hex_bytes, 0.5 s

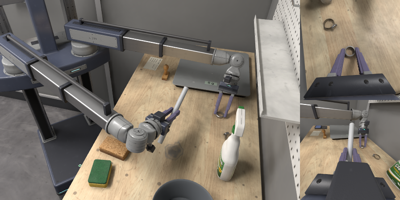R 87 669 692, 55 26 79, 82 -1 -57, 18. L 313 800 816, -27 81 -53, -89 0 45, 33. Camera 816, 0 66 75, 100 1 0

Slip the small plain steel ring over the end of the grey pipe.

800800800800800800FFF89081074080B997806A99
